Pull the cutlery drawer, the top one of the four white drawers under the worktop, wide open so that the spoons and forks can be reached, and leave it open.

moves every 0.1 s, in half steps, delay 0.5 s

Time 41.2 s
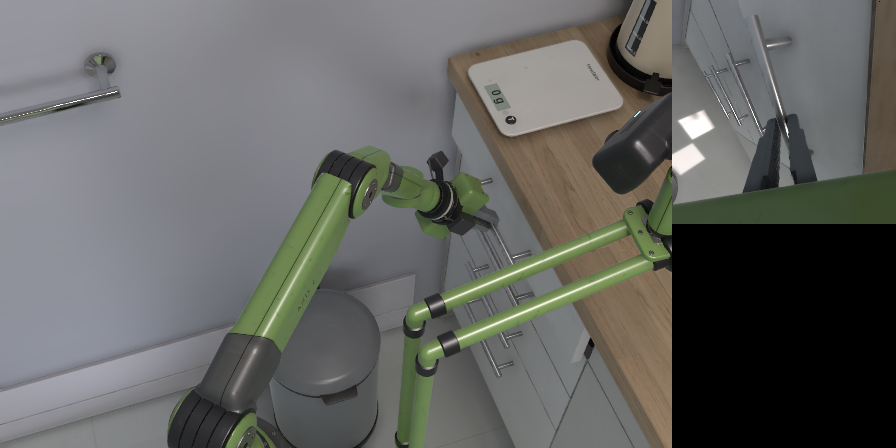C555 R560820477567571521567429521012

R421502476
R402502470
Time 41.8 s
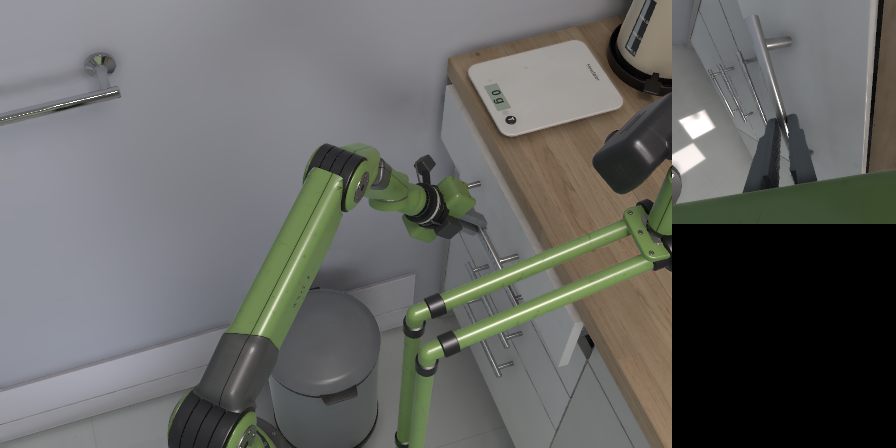C555 R552820475568570522567429521012

R391502465
R393502466
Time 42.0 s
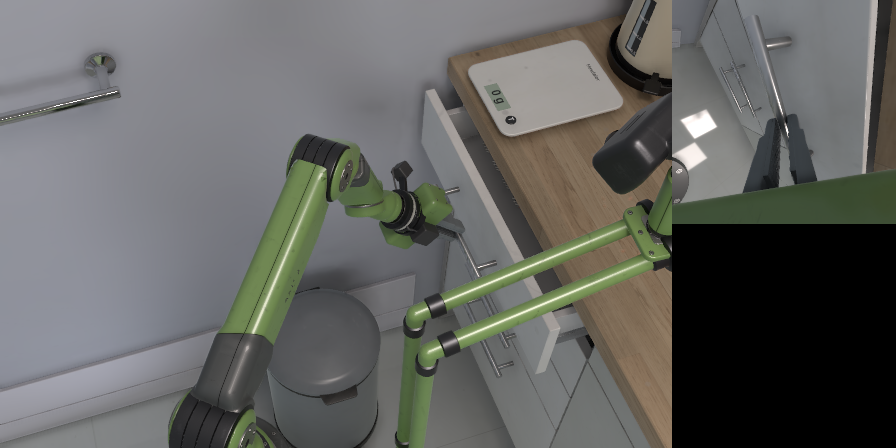C555 R542820472568570522567429521012

R390502467
R390502467
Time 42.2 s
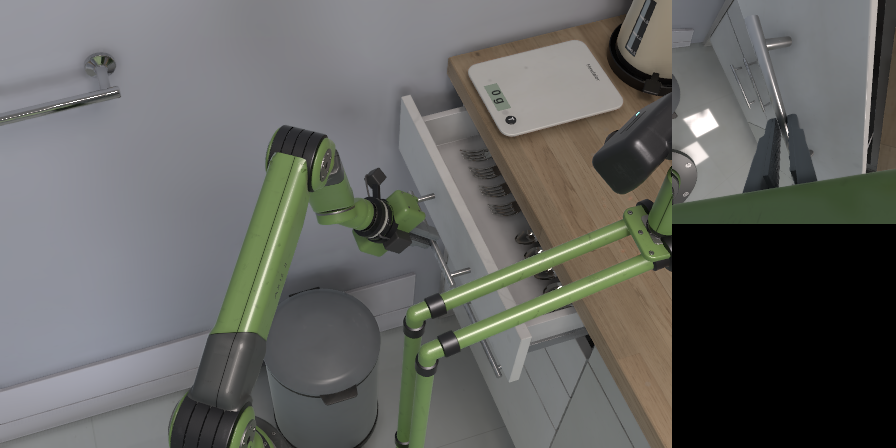C555 R531820468568570522567429521012

R390502467
R390502467
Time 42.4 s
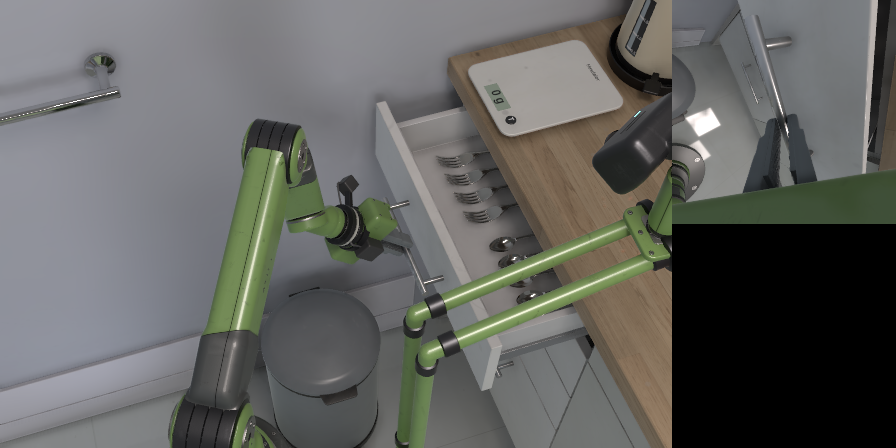C555 R520820465567570522567429521012

R390502467
R392502468
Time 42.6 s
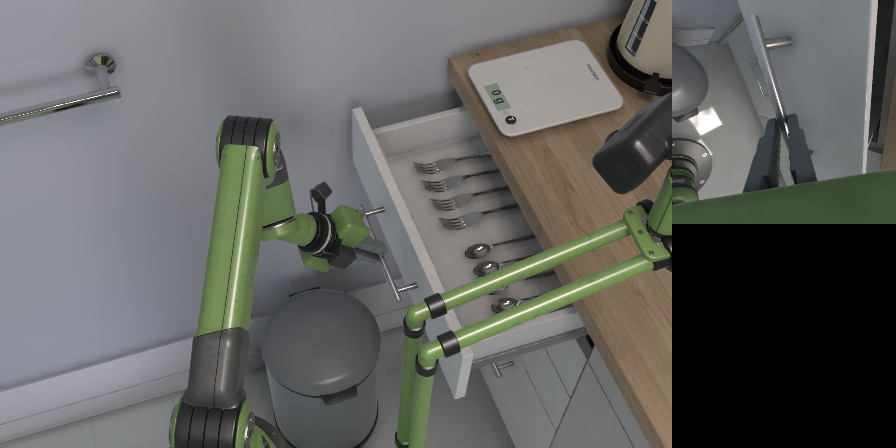C555 R510820461567571522567429521012

R394502469
R405502472
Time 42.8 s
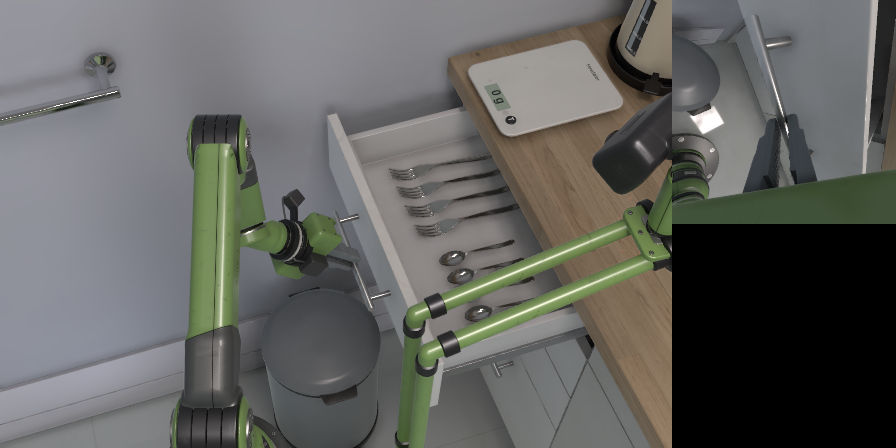C555 R499820458567571522567429521012

R419502475
R442502483
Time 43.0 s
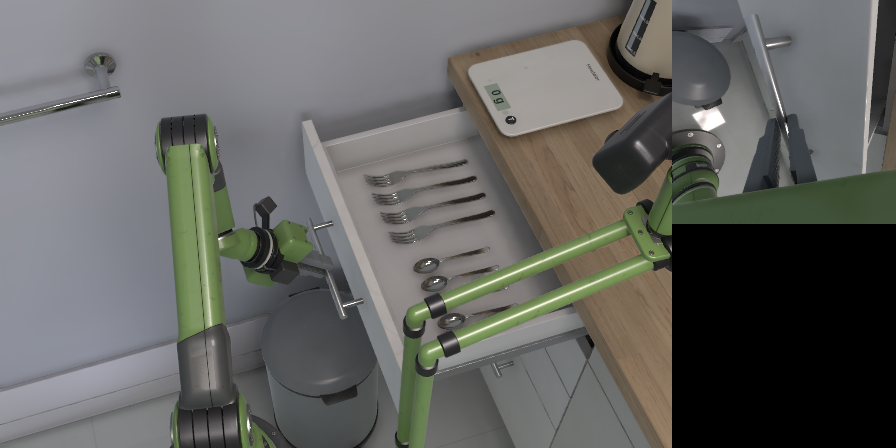C555 R488820454568571521567429521012

R463502490
R482502496
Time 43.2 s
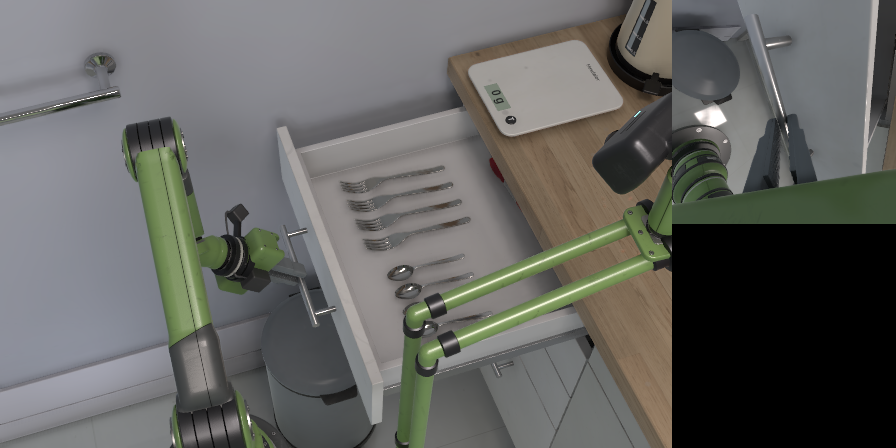C555 R477820451568571521567429521012

hold
hold
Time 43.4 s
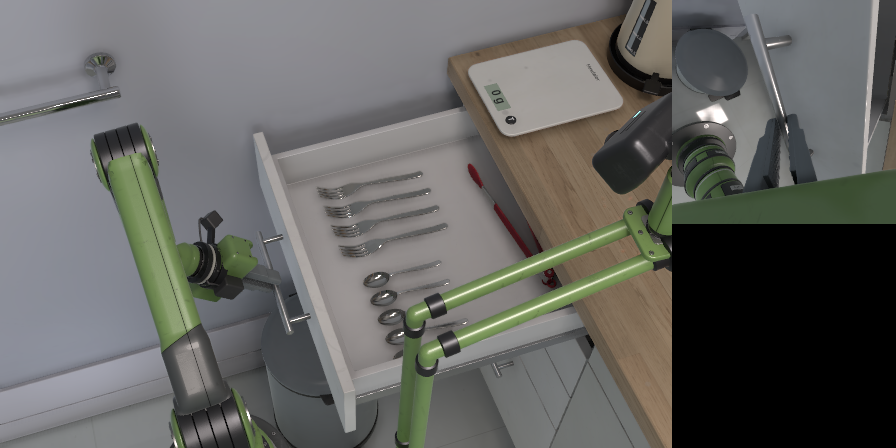C555 R468820448568571521567429521012

hold
R499502502502498501522
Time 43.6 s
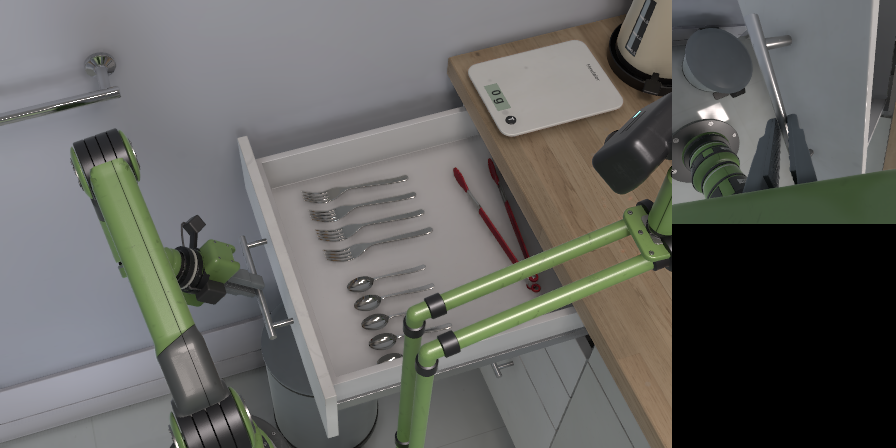C555 R462820446568571521567429521012

hold
hold
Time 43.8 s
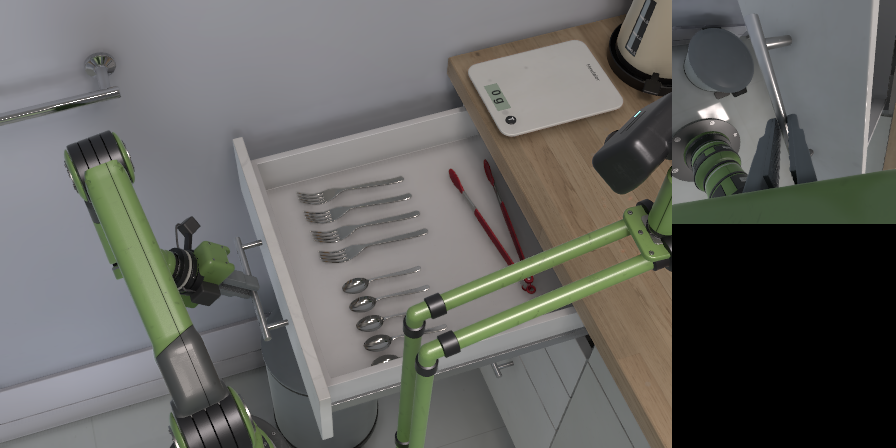C555 R461820446568571521567429521012

R502502501500500500500
R502500501
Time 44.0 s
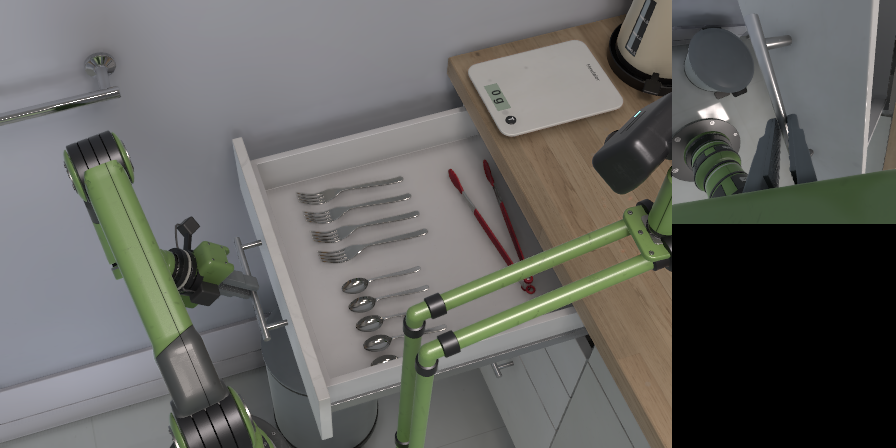C555 R461820446568571521567429521012

hold
R494492499
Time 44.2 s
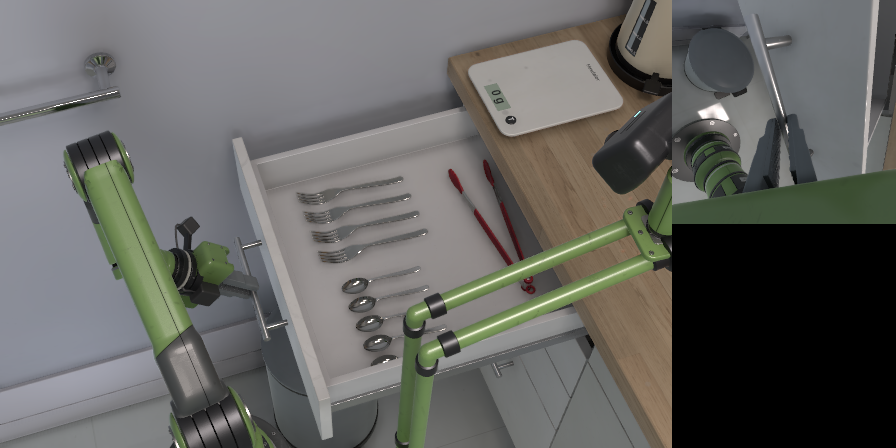C555 R461820446568571521567429521012

R485482495
R473468492
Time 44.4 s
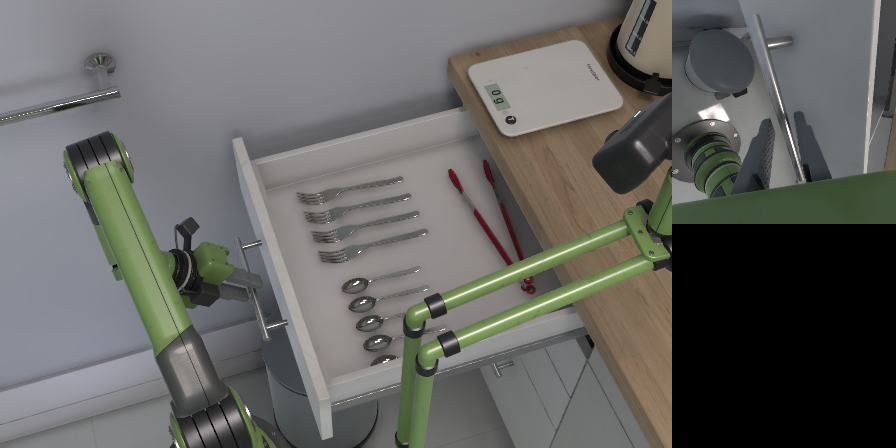C555 R461821446567571522567429521033

R464454488
R458442486
